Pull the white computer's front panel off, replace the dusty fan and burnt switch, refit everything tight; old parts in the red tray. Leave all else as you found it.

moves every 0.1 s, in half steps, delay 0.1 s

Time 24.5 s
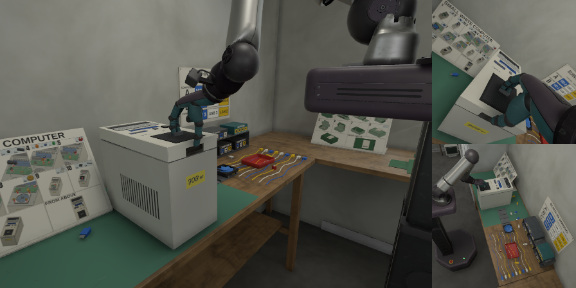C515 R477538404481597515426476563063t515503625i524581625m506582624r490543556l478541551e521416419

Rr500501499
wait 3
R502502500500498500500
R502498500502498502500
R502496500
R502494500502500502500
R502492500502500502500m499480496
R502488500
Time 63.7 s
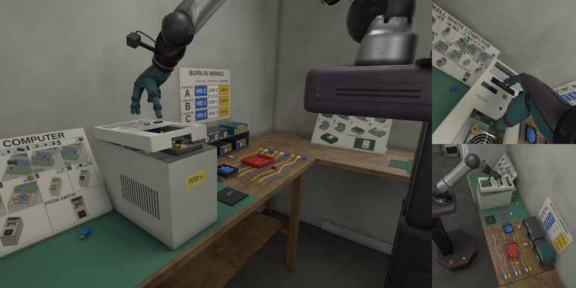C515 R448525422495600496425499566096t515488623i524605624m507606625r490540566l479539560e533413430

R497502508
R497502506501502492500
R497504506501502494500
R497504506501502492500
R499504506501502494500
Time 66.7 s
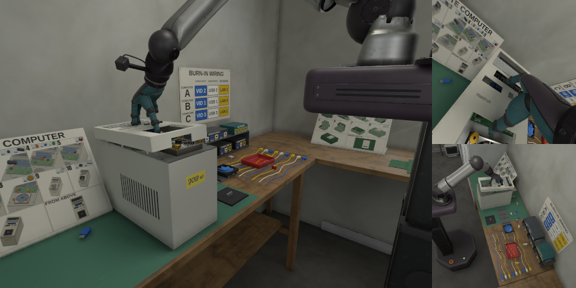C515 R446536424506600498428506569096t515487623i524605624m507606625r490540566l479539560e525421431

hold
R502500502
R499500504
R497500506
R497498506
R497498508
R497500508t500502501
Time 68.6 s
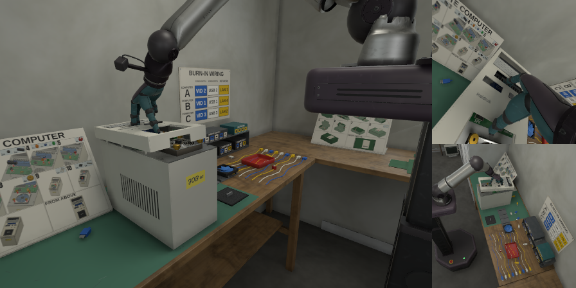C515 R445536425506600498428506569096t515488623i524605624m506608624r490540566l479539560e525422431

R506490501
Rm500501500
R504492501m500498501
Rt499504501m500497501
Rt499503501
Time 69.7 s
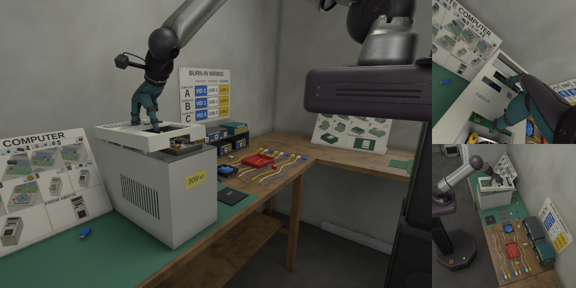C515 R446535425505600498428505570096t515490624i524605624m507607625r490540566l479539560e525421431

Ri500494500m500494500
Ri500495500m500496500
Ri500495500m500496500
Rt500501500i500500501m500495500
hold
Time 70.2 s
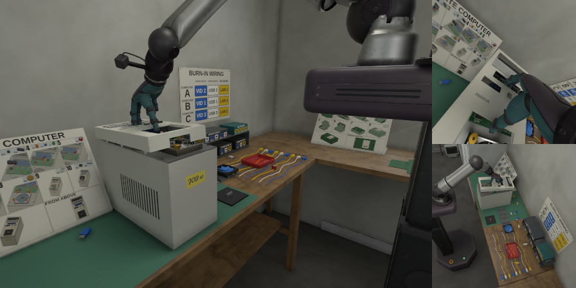C515 R446535425505600498428505570093t515490624i524598625m507598625r490540566l479539560e525421431

Rt500503501i500498500m500501500
R504498501500498500500t500512503i500493500m500496500r500500499l500500499
Rt500522504i499489501m500491500r500500497l500500497
R504498501500500500500t500528504i499487502m499487500l501500497
R502498500r500500497
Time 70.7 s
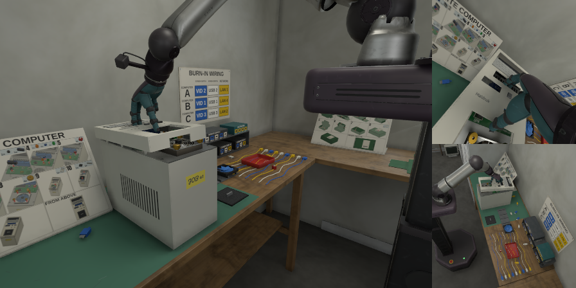C515 R446535425505600498428505569090t515492624i524597625m507597625r490540564l479539557e526421431

Rt500526503i499486501r500500497l501501497
hold
Rr500500497
Rr500500497l500500498
hold
Rr500501497l500500498
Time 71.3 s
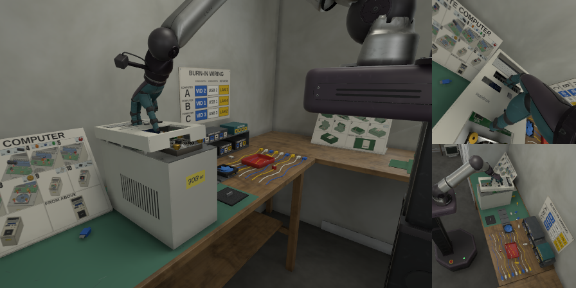C515 R446535425506600498428505569090t515492624i523597625m506597626r490540559l479540554e525421431

R504494501
R504492501
R504488501t500525503r499501499l500501499
R504486501
R504484501
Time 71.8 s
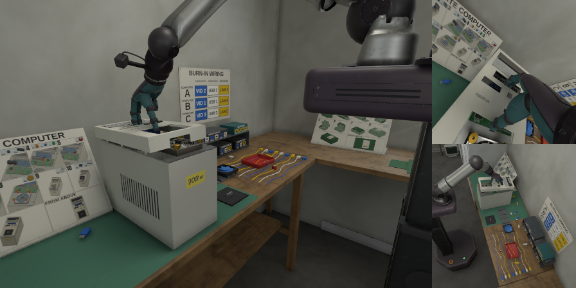C515 R446535425505600498428505569089t515493624i523597625m506597626r490541557l479541552e526420431

R502484500r500502499l500501499
R502484500
R502486500
R504488501
hold
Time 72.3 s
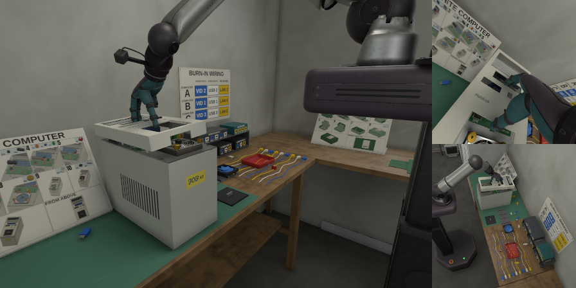C515 R446532425505600498428505569089t514493624i523597625m506596626r490543556l478542551e527419430

hold
hold
R502494498
R502488498
R502482498
R504476501500498502500
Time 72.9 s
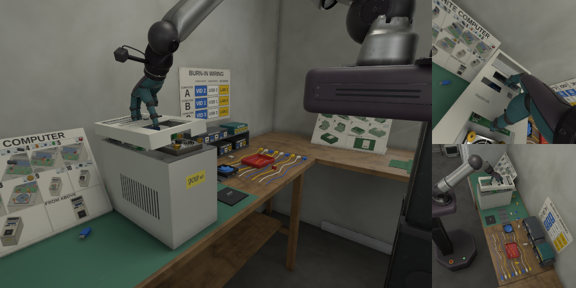C515 R446531425505600498428505569089t514493624i523597625m506596626r490543556l478542551e528418430

R504474501497498504500
R504476501497496508500
R506478501496494510500
R506480501496494510500
R506480501496494510500
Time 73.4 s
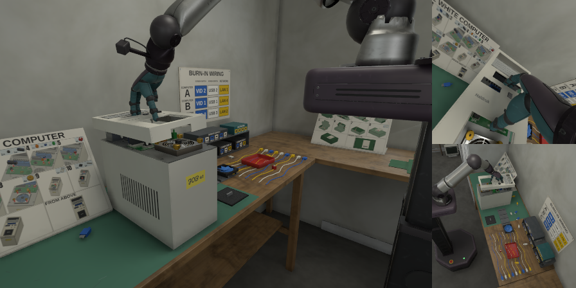C515 R446527425502600497426504568089t514493624i523597625m506596626r490543556l478542551e531415431

R504482501496494510500
R506484501496494510500
hold
R504490501
hold
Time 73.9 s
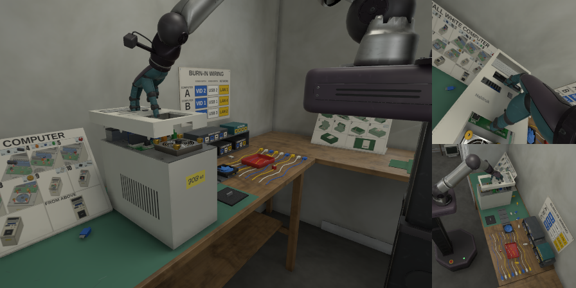C515 R446525425496600495424501565089t514493624i523597625m506596626r490543556l478542551e534413431

hold
hold
hold
R501492492
R499488484500500502500
R494484466t501523503i499485502m501489500
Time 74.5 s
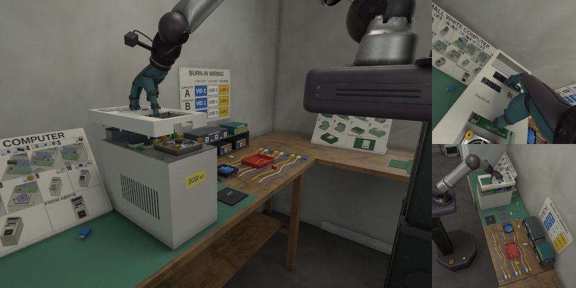C515 R446524424496600494424501565089t514493624i523597625m506596626r490543556l478542551e534413431

R488482451498498502500
R479484433
R471488420
R467494409
R464496404
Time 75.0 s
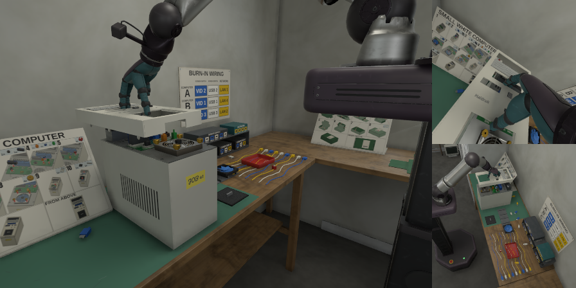C515 R441522411495600493423501564089t514493624i524597626m507596626r490543556l478542551e529413426

R464496402
R463494400
R465496400
R463496400
R464502402
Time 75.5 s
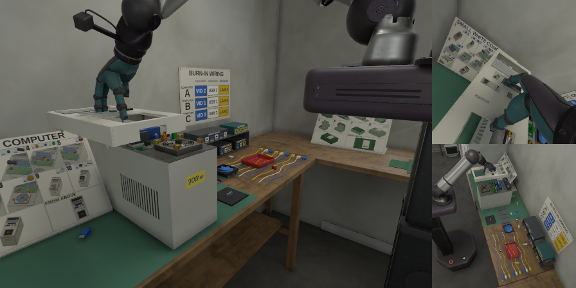C515 R433522392496600493423501564089t514493624i524597626m507596626r490543556l478542551e520418418

R466512405
R470532416
R476556431
R484578455
R492590474
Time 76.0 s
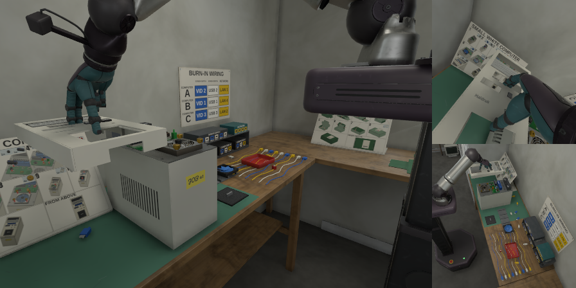C515 R427529376496600493423501564089t514493624i524597626m507596626r490543556l478542551e509426409

R498598487
R503602494500500502500t502523503m499489499
R504602499
R504604499
R504604501
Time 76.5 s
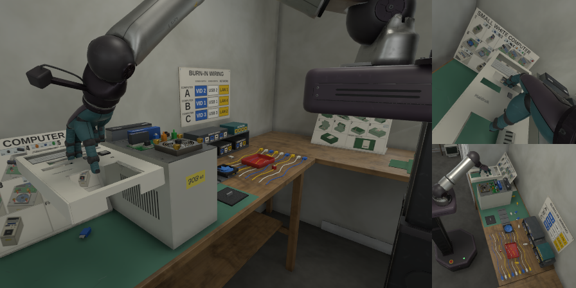C515 R426550374495600493423501564089t515492624i523596626m506595625r490543556l478542551e502439405

R502604500
R504602501
R502602500
R504602501e478586486
R504602499
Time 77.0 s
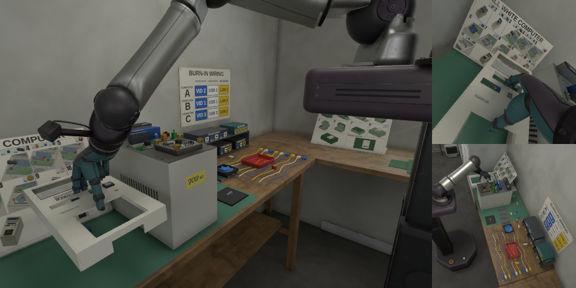C515 R426571374496600493423501564089t515492624i523596626m506595625r490543556l478542551e497454402

R504600501
R502594500
R502582500
R502568500
R504550501t500523503m501491500
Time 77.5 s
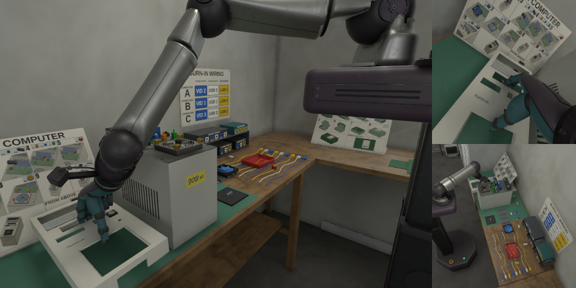C515 R426590374496600493423501564089t515492624i523596626m506595625r490543556l478542551e494469399

R504536501
R504524499
R502518500
hold
hold
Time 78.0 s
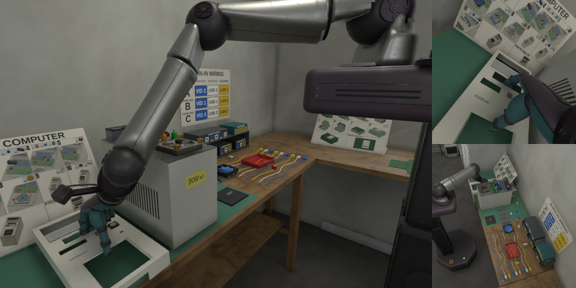C515 R426596374495600493423501564089t515492624i524596626m507596626r490543556l478542551e494475398

R502498500
hold
hold
R502498500
R502500500
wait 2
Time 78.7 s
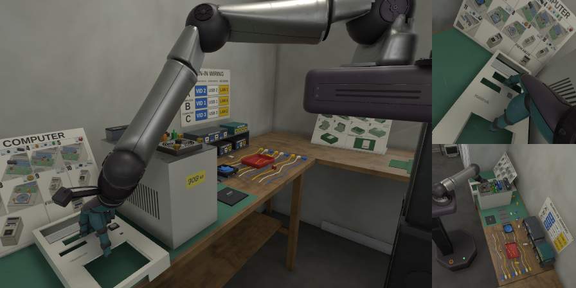C515 R426596374495600493423501564089t515492624i524596626m507596626r490543556l478542551e494475397

hold
R504498501t500517503i500489501m500493500
R504498501500502500500t500506501i500496500m500497500
R504498501500500500500t500499500i500501500m500501500
Rt500497499i500504500m500503500
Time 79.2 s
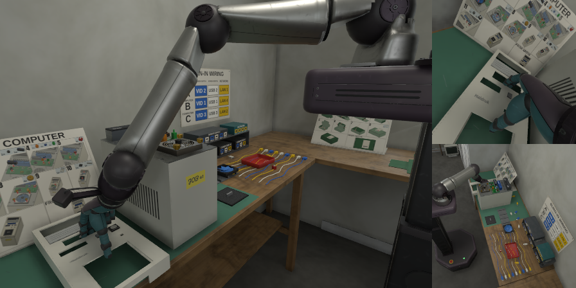C515 R426597374495600493424501565091t514490624i524597625m507596626r490543556l478542551e494476397

Rt500497499i500505500m500505500
R502494500i500507499m500510500r500498504l500498504
R502484500t501499500r500499504l500499503
R502466500m500505499r500498507l501498506
R504442501r500500504
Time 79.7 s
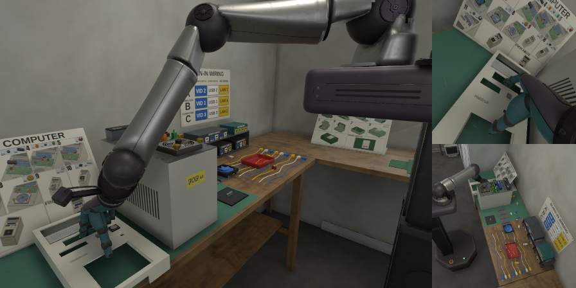C515 R426595374495600493423501564096t515488623i524605624m507607626r490541560l478540554e494474398

R504428501r500500504l500500503
R504440501r500500502l500500502
Rr500500502l500500502
hold
Rr500499501
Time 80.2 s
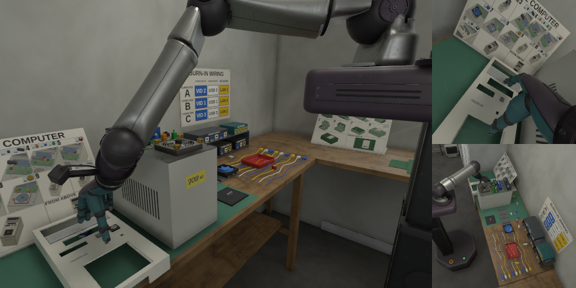C515 R426585375495600493423501564096t515488623i524605624m507607625r490541565l478540559e495466400

Rr500499501
hold
R504494501500504500500t500505501i500495501m500493500r500500501
R510478504500518500500t500511501i500488501m500487500
R515456507500536500500t500512501i500487500m500487500
R527426511500566498500t500513500i500489499m500487500
R536398516500592498500t500512500i500489500m500487501
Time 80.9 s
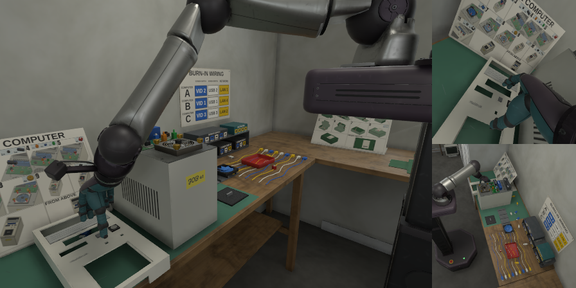C515 R427582375495600494431501572079t515499624i524592625m507594625r490540566l478540559e495463399

R543372522501614496500t500513500i500487500m500488500
R550356525501630496500t499513500i500487500m500488500
R554346526499640494500t500511500i500488500m500488500
R557342524499644494500t500510500i500488500m500488500
R559344524499646494500t500509500i500494500m500490500
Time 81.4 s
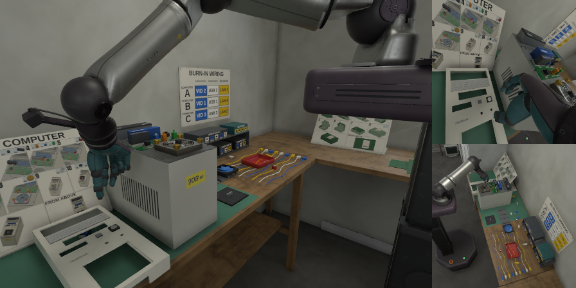C515 R435557380492600499504502600042t515518624i524574625m507575625r490540566l478540559e496452398

R564352529499646494500t500508500i500495500m500495500
R576376540497646493500t500503500i500497500m500497500
R591404550497646493500i499500500m499500500
R611442564495644495500t500505499i499497500m499496499r500500499
R627470575495646495500t500501500i500499500m500499500r500499500
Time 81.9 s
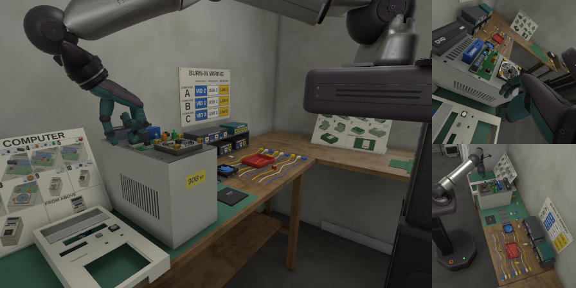C515 R448532388496600502586502551027t515525624i523567625m506567625r490540566l478540559e501444409

R640492581494646497500t501509498i500495499m500496499r500500499
R646502582494646497500t500499500i501500500m500501500r500500501
R642506580496640497500t500499500e639468672
R632508572496628497500m500502501e655498673
R606512557496602497500i500501500e641526648
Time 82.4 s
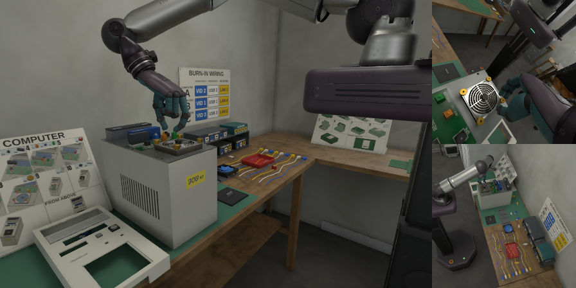C515 R475531403499600502591502459023t515528624i524565625m506566625r490540566l478540559e523436442

R574516539496572499500e611536609
R543514522496542499500e568530563
Re535518532
hold
hold
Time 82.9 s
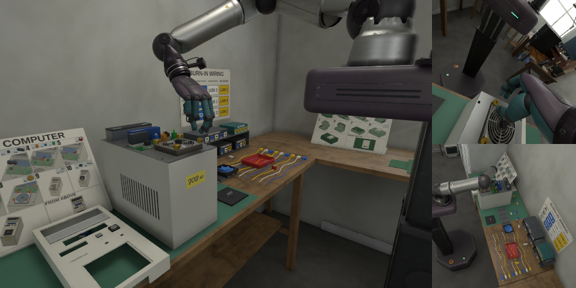C515 R486533409500600500568500427024t515528624i524566625m506566626r490540567l478540559e537441456

hold
hold
R504512501
R502526500
R502538500
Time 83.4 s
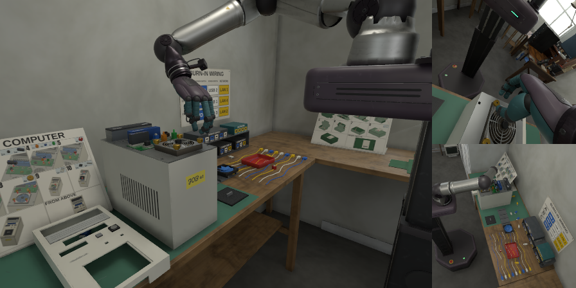C515 R486535410500600500567500426024t515528624i524566625m506566626r490540567l478540559e537442456

R502540500
R502530500
hold
hold
hold
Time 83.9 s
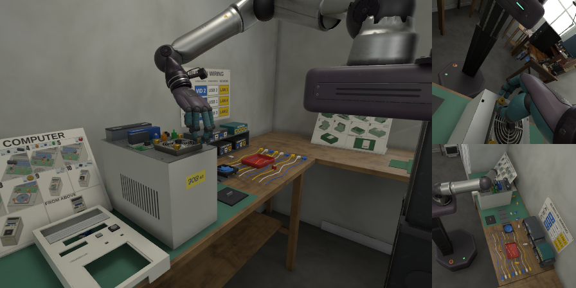C515 R486541410500600500568500426024t515528624i524566625m506566626r490540567l478540559e536445456

hold
Rt500504500i500496500m500495499
hold
Ri500496500m500495500
Rt500503500i500495500m500496500
Rt500503500m500496500
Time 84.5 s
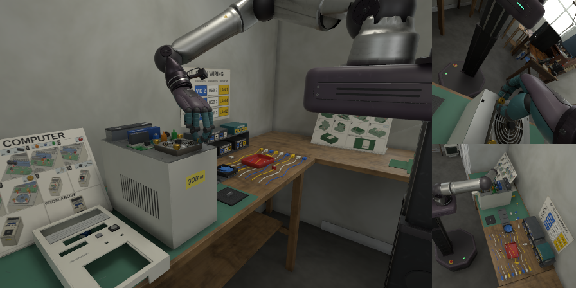C515 R486541410500600500568500426015t515532624i524561625m506561625r490540567l478540559e536445456

R502498500500494500500i500495500m500495500
R502498500500470500500t500501500i500495500m500501500
R502500500500438502500t500499500i500497500m500501500
R502500500502400502500t500505499i499498499m500497498r500500499
R502500498502370500500t500510497i498496498m500493498r500500497l501500498
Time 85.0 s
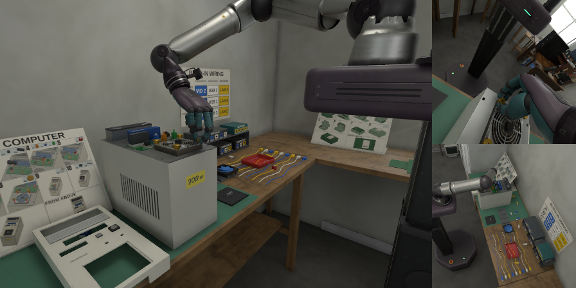C515 R486541410499600500584500446011t516533624i524557626m506560625r490540566l478540559e531446453

R500498498502352500500t501514496i498494497m500492497
R500498498502344498500r500500497l501500497
R502496498502342498500t499513496i499493497r500500497
R502496498502340498500i499493498r500500497l500500498
R502496500502340498500t498512496r500500497l500500498e486466465
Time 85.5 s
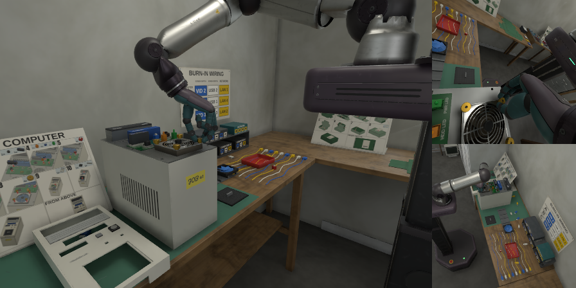C515 R486541410499600500590501544008t517535624i524556625m506558625r490540562l479540556e520443442

R504496501502340498500
R504498501502340498500i499494498r500500497l500501498
R504498501502342498500
R504498501502342498500t499513496i499495498r500501497l500501498e548446514
R504498501502342500500
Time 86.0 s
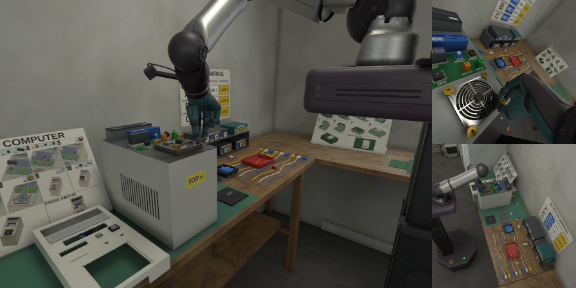C515 R486541409500600500503500600008t516534624i524555625m506558625r490540558l479541553e524433440

R504498501500342500500
R506498501500340500500i499497499r499501499l500501499e606444547
R506498501500340500500
R506498501500340500500e628456549
R506498501500342502500t499514495r500502499
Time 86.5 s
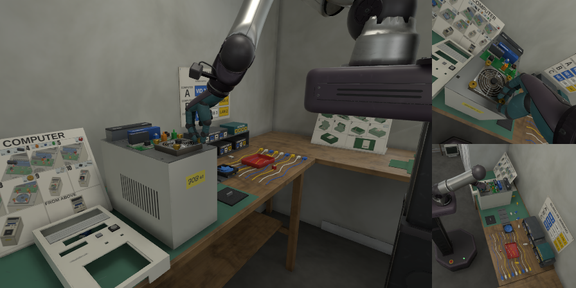C515 R486541409501600500413501550008t516533624i524555625m506557625r490541556l478542551e543423448

R506498503500346502500
R506498503500348502500
R504498503500348502500
R503498505500348500500
R503498505500346500500e480522509
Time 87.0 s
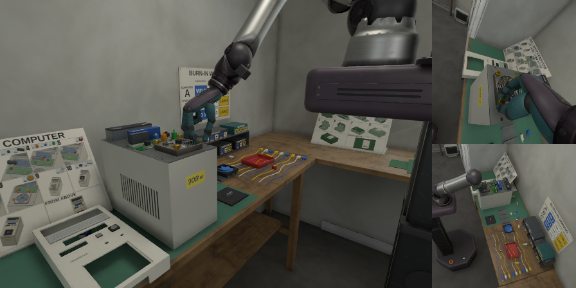C515 R486541409499600501413500450008t516533624i524555625m506557625r490543556l478542551e556419451

R501498504500344498500
R501498504500342498500
R499498504498342498500
R499498504498342498500
R500498502500342498500
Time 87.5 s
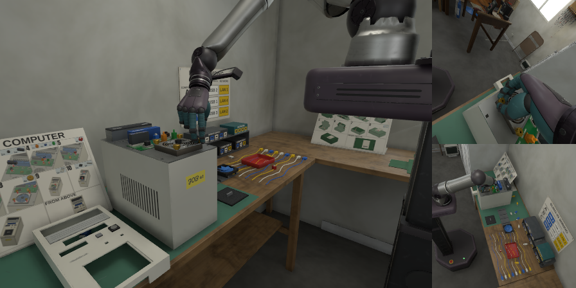C515 R487541410499600500503500400008t516534624i524556625m506557625r490543556l478542551e544427452

R500498502500342498500
R498498500502342498500
R498498500503346496500
R498496500503360496500
R498496498503382496500
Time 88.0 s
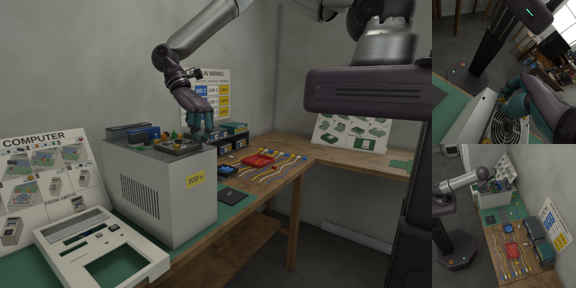C515 R487541410499600500588501453008t516535624i524557625m506558625r490543556l478542551e526434443

R500498498500420498500
R500498498
hold
hold
hold
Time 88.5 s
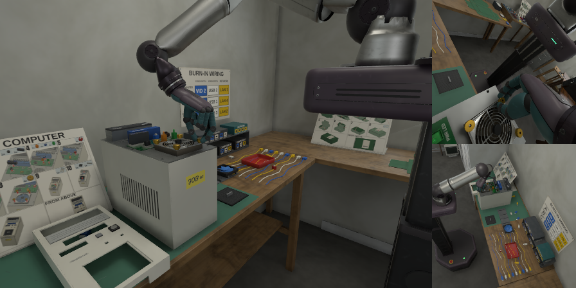C515 R486541410500600500599500486008t516535624i524557625m506558625r490543556l478542551e521435439

Rt498512496i499494498
Rt498509497i499496498m500495498
Rt499503499i500499499m500498499
R502498500500506500500t500499500i500501500m500501500
R502498500500532500500t500497500i500503500m500503500
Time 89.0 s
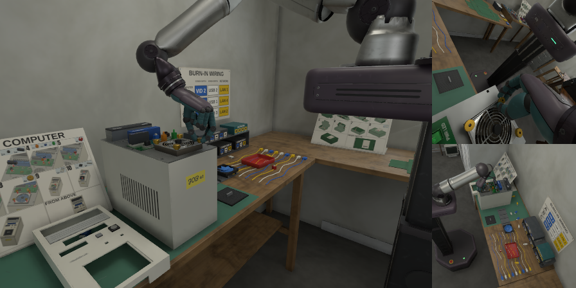C515 R486540410500600500599500485010t516534624i525558625m507559625r490543556l478542551e521435439

R502498500500564500500t500495500i500505500m500505500
R504496501500600500500t500494501i500507500m500506500r500498504l501498502
R504494503500628502500t500496501i499507500r500499504l500499503
R504490503500646502500i499503500m500502500r500498507l501498506
R504488503500656500500t499500500i499500500
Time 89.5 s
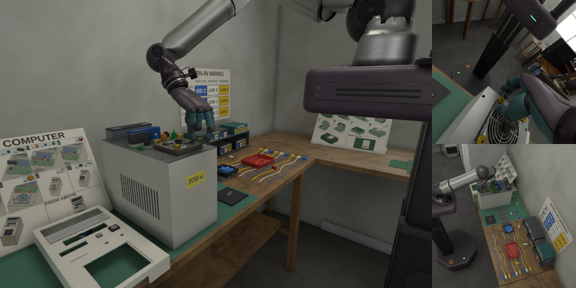C515 R486540410499600501571501429023t516528625i524567625m507566625r490541560l478540554e530433446

R504490501498660500500r500500504l500500503
R504494501498662502500r500500502l500500502
R504496501498662502500r500500502l500500502
R506496503498662502500
R506498503498660502500r500500502
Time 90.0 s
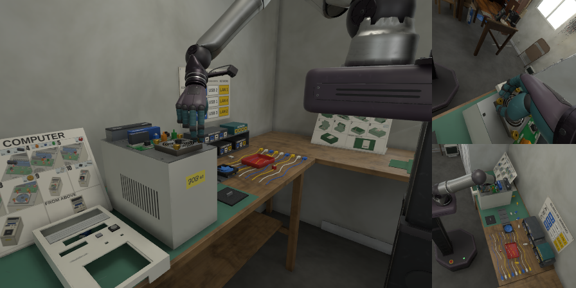C515 R486539409500600500471500404022t515529624i523565625m507566625r490541565l478540559e550423452

R506498503500658502500
R506498501500656502500
R506498501500652500500e510480488
R508498501500650500500
R510500504502650500500
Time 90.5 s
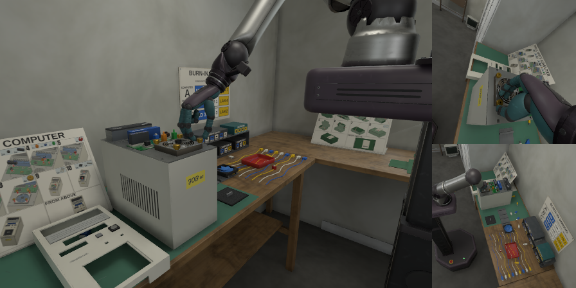C515 R486539409500600499403500477022t515529624i523565625m507566625r490541566l479540559e556417450

R510500502502652500500e418524480
R508500501502654500500e392532469
R508498499502656498500e378540456
R509498497502658498500e375546450
R509498497504660499500e381552449
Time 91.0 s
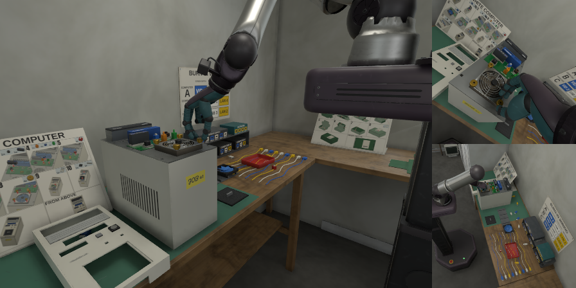C515 R486539410499600498432501573022t515528624i523565625m507566625r490541566l479540559e538423445

R507498495502660498500e396556454
R507498495503660496500
R507498495501660496500
R505498495500660498500e451558489
R505498495500658498500
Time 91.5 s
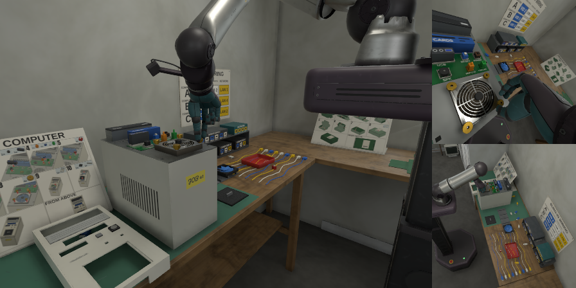C515 R486539410499600500533501594022t515528624i523565625m507566625r490541566l479540559e522433438

R503498496500658498500
R502498498500658498500
R502500498500660500500
R502502498498660500500
R502504500498660500500e548530561
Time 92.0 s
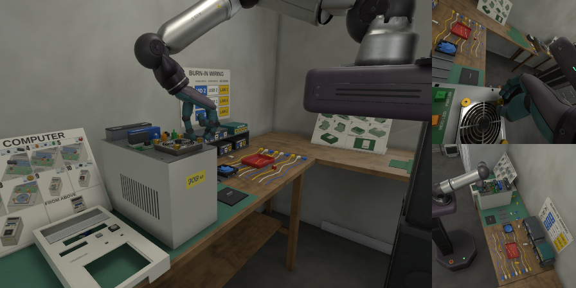C515 R486539410499600501599501516022t515528624i523565625m507566625r490541566l479540559e522441443

R502506500498656500500
R502504502498642500500
R502504500498620500500
R502502500498582500500
hold
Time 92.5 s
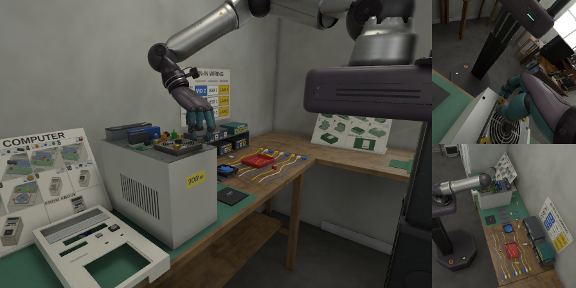C515 R486540410500600501573500432022t515528624i523565625m507566625r490541566l479540559e533443454

hold
R502500500500506502500
hold
hold
hold
